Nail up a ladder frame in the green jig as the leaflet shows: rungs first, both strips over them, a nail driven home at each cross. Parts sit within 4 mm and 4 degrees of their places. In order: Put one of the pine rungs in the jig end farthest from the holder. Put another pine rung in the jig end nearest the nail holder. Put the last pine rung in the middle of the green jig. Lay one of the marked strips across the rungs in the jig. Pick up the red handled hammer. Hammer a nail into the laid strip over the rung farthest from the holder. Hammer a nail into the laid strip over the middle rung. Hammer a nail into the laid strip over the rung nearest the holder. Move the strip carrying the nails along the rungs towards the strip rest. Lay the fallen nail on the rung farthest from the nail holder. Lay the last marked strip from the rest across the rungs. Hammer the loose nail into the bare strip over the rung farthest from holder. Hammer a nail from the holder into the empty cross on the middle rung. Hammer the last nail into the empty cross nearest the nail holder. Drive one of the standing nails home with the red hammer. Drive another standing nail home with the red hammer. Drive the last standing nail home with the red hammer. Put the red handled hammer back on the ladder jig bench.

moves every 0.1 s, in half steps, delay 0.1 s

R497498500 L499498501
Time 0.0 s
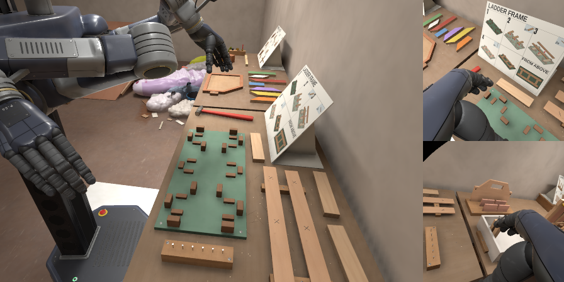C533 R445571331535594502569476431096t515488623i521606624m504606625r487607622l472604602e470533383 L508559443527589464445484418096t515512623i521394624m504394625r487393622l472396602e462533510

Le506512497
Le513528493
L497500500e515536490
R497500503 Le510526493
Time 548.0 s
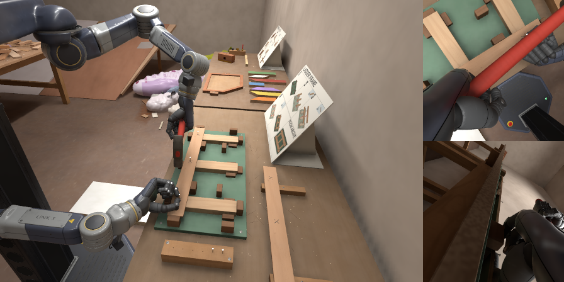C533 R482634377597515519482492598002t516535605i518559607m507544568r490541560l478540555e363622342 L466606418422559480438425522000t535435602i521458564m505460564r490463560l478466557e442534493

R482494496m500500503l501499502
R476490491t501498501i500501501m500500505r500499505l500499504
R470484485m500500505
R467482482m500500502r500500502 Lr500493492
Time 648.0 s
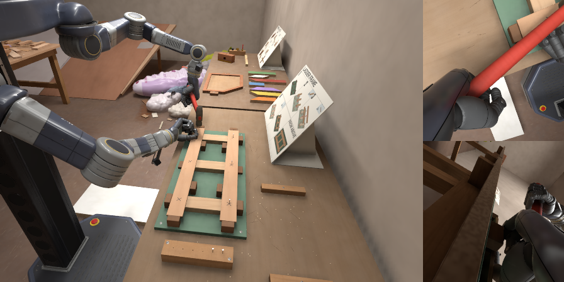C533 R491634467597514520481493598000t517540606i519551608m507545563r489543556l478542551e443590361 L466625508425563481437423492000t535435602i521458564m506460564r490463560l478466557e417545538

Rt501505497i501495497 L522358480438510499500r499493492
Rt501504498i501496498m500500501r500500501 L505442491
Rm500499502r500500502l501499501
L499496499m499499498
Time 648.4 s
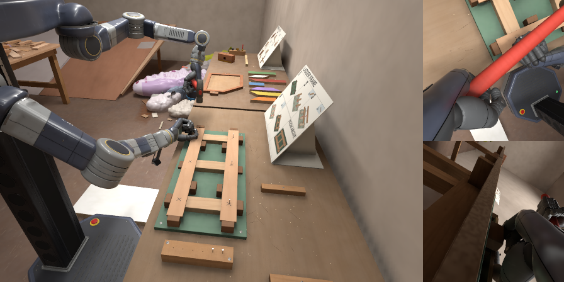C533 R491634467597514520481493598000t516540606i519551608m507545563r489543556l478542551e443591361 L469604505423555467438424520000t535435602i521458564m506460564r490463560l478466557e416544538

Rm500499502r500499502l501499502
L493528502511498497500
L478630515555490494500e499510501
L474654519565488496500i499499496l499493490e511508497
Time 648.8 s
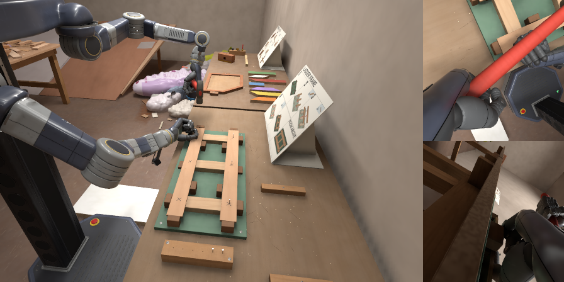C533 R491633467597514520481493598000t517540606i520551608m507544566r490542559l479540553e443591361 L469607505423556469438424516000t535435602i521458564m505460564r490463560l478466557e416544538

L500488497493502499500
L526344478431510500500e496496502
L519372483443508498500i500499496
L504454493477504498500
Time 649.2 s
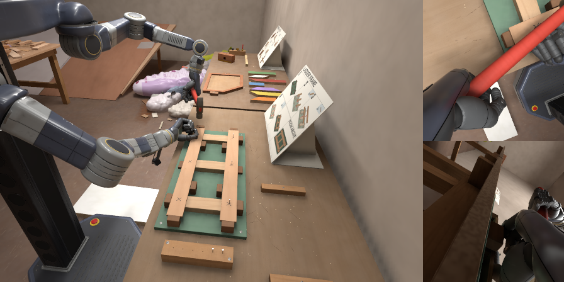C533 R491633467597514520481493598000t517540606i520551608m507544566r490542559l479540553e443591361 L469609505423556470439422512000t535435602i520458564m505460564r490463560l478466557e417544538

hold
Lm501499498
hold
L490546504520496497500
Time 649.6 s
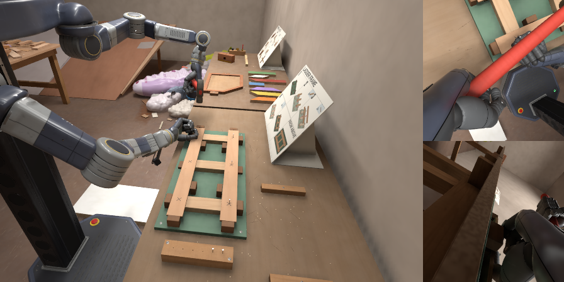C533 R491633467597514520481493598000t517540606i520551608m507544566r490542559l479540553e443591361 L469604505422553467439423520000t535435602i520458564m505460564r490463560l478466557e417544538

L474652519565488493500i501499496e499508501
L476632516555490492500e500504500
Rm500500501l500500501 L507448490476504496500e496496502
L525342480432512502500e493494502
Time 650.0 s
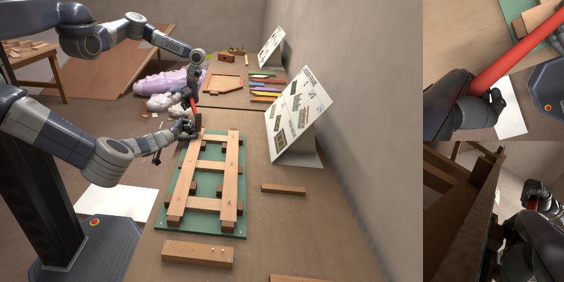C533 R491633467597514520481493598000t516540606i519551609m507544566r490542559l479540553e443591361 L466625508425563481437423493000t535435602i521458563m506460564r490463560l478466557e417545538

L517388485450510497500i500499496m499499498l500493491
Rl501500500 L501466493
hold
Rm500501499
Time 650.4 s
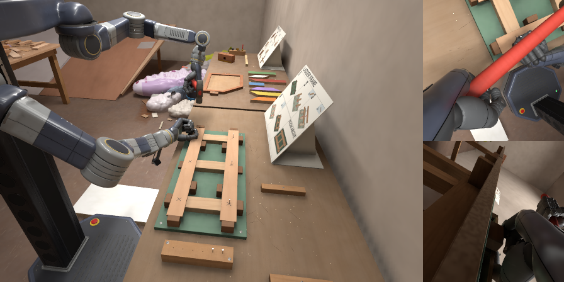C533 R491633467597514520481493598000t516540606i519551609m507544567r490542559l478540554e443591361 L469604505423554467438424520000t535435602i521458564m505460564r490463560l478466557e417544538

hold
Li499499496
L489558509523494497500
L472668523569486494500e503514500
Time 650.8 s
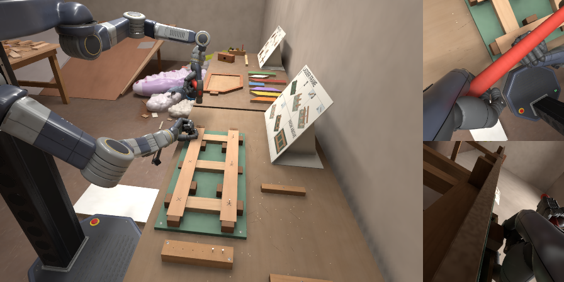C533 R491633467597514520481493598000t516540606i519551609m507545566r490542559l479540554e443591361 L469605505423555468438423517000t535435602i520458564m505460564r490463560l478466557e417544538

L478620515549492495500m500499498e504506498
L510426487466506498500i500499496e496496502
Rt502505497l500500499 L524342481432510502500e496496502
Rr500501499 L515400487455508498500
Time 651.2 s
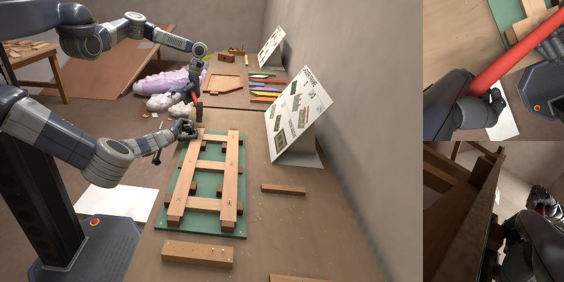C533 R491633467597514520481493598000t516540606i520551609m507545566r490542559l479540554e443591361 L469611506424557471438422510000t535435602i520458564m505460564r490463560l478466558e417544538

L501472496483504498500
hold
Li501499496m501498498
Rm500500499l500501500
L497500497499500499500
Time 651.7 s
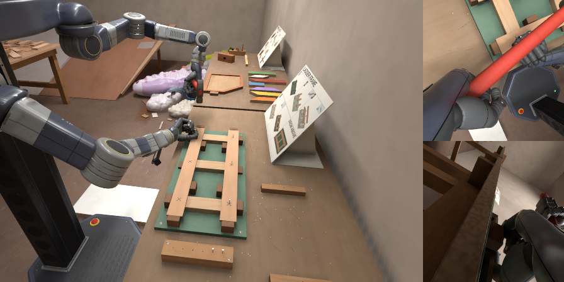C533 R491633467597514520481493598000t517540606i519551609m507545566r490542558l478540553e443591361 L469604505422554467439424520000t535435602i521458564m505460564r490463560l478466557e417544538

L486576509534492496500e496498502
L471676522578484494500r500493491e504502498
L482584510535494495500m499499498e500502500
L515392481452510498500e492496503
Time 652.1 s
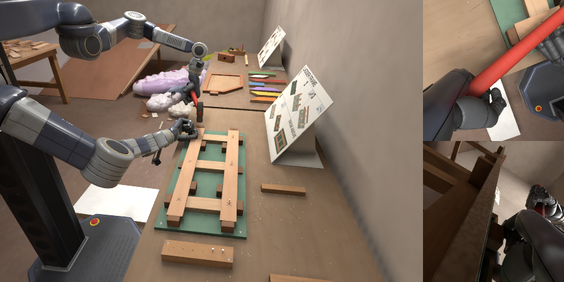C533 R491633467597514520481493598000t517540606i519551609m507545565r490542558l478541553e443591361 L467624508425562479438422493000t535435602i521458563m506460564r490463560l478466557e418544538

Ri501495497r500500499l501500499 L524350478436512500500i500499497r499493492e493496502
L510420487465506497500i499499497
Rt502506497i501494497m500500499
Rr500500499l500500499
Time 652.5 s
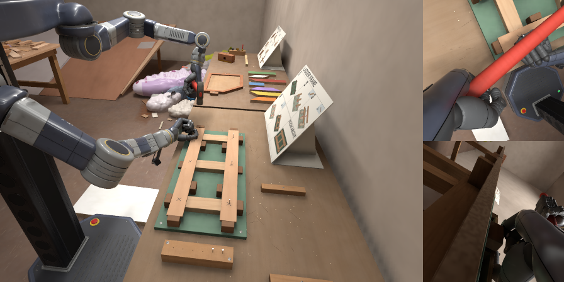C533 R491633467597514520481493598000t517540606i520551609m507545565r490542558l479541552e443591361 L469605505423555467438424518000t535435602i521458563m505460564r490463560l478466558e417543538

Ri500494496m500500499r500501499
Rt501507496m500500499r500501499 L499496499496502499500l499494490
hold
Rr500500499 L499500499499500499500
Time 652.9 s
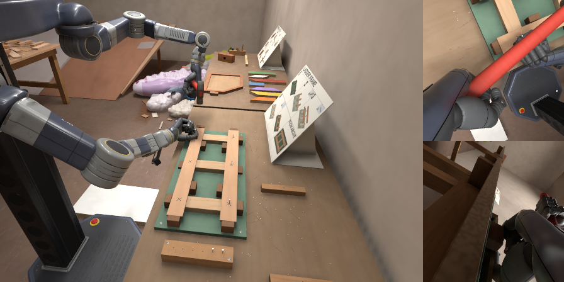C533 R491634467597514520481493598000t517540606i519551609m507545564r490543557l478541551e443591361 L469605505422554467439423519000t535435602i520458564m505460564r490463560l478466557e417543538

L499504501500500497500
Ll500493490
L499498499i500499497
hold
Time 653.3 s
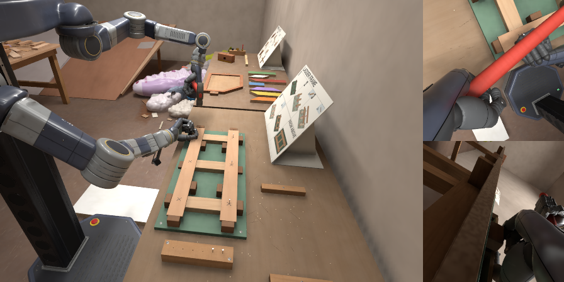C533 R491634467597514520481493598000t517540606i519551608m507545563r490543556l478541551e443591361 L469606505422554468439423518000t535435602i520458564m505460564r490463560l478466557e417544538

hold
L479608513547492495500e499506501
L467682523579486493500i501499497e511510497
L489536503514498497500m500499498e500502500
L521376481446510498500r499493493e487496505
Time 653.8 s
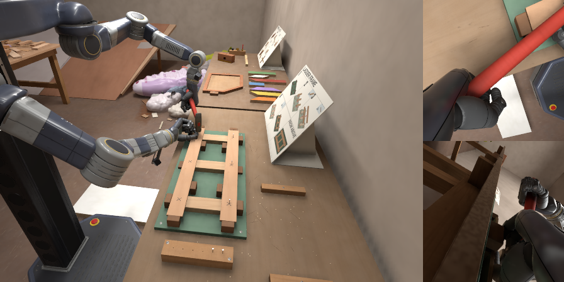C533 R491634467597514520481493598000t517540606i519551608m507545563r490543556l478541551e443591361 L465628508424563483438422491000t535435602i521458563m505460564r490464560l478466557e419544537

L503472497490502496500e496496502
L476618516551492493500i500499497e511510497
L492526503508498500500m501499498e500506500
Re503498506 L524358478436510503500r499493493e492492503
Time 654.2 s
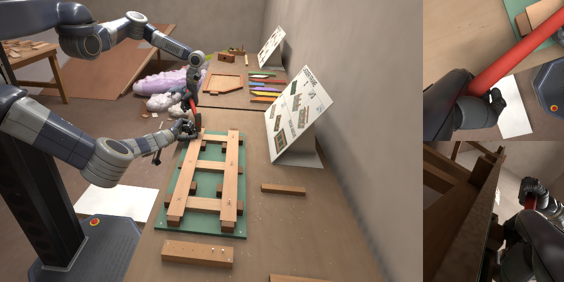C533 R491634467597514520481493598000t517540606i519551608m507545563r490543556l478541551e443591361 L465628508424563483437423491000t535435602i521458563m505460564r490463560l478466557e418544537

L521360481441510501500i499498497
L507442493473506496500i499499497m500499498
L499492499
hold
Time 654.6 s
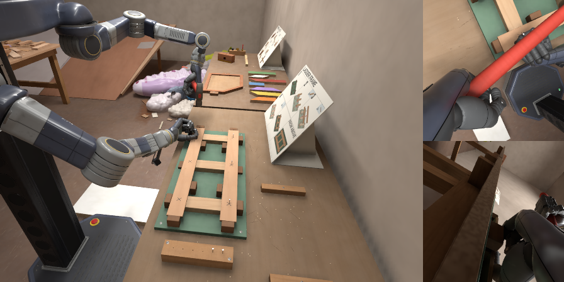C533 R491634467597514520481493598000t517540606i519551608m507545563r490543556l478541551e443590361 L469606505422555469438423518000t535435602i520458564m506460564r490463560l478466557e417543538

hold
Lm499499498
Li500499496l500493491
Rt502504498i501496498
R496500499t500501500i500499500
R491498497t500499500i500501500
R484494496t500497500i500503500 Lm500499498
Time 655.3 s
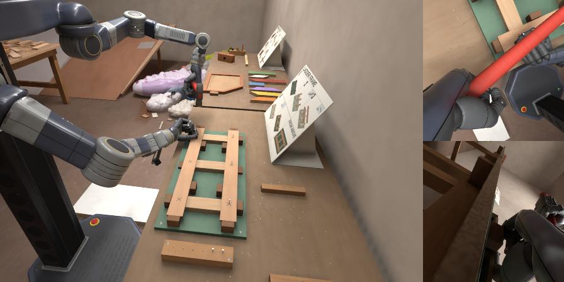C533 R491633467597514520481493598000t517540606i519551609m507545563r490543556l478541551e443590361 L469606505422554469439423518000t535435602i520458564m505460564r490463560l478466557e417543538

R477484495499500501500t500496500i499504500
R473466494497500506500t500495500i499506499m500500501r500500501l500500501
R479450493493500513500t500498500m500499505r500499502l500500503
R487440493488500519500t501500500m500500506r500498506l500499503e532442487
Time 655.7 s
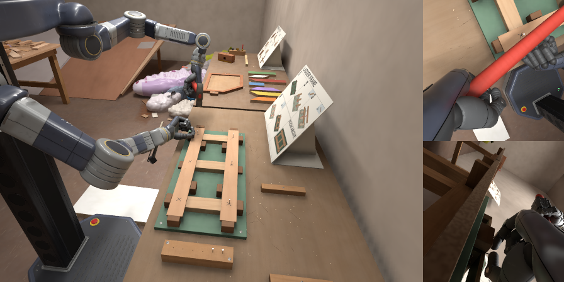C533 R487630466597517520481494598000t516536606i518556609m507545564r490543556l478541551e443590358 L469606505422554469439423518000t535435602i520458564m505460564r490463560l478466557e417543538

R493442482488500522500m500500506r500499504l501498505e538424484
R499458449491502519500m500500502
R508476416493504513500m499500502r500498503l500500503 L498496490i500500496m501499498
R512490398497506509500m499500502r500498503l500500502 L502490466497504497500
